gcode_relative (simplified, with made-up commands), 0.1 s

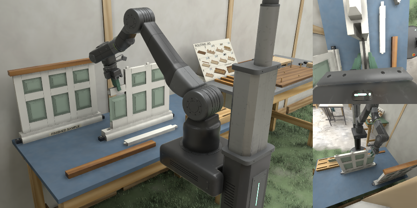R 712 -23 282, 0 -26 -97, -100 0 0, 19. Base. Camera -674 817 821, 73 -58 -37, -63 -78 0

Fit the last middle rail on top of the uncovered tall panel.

G91 G1 X0.5 Y0.0 Z-5.3 A0.0 B0.0 C0.0 S0.0
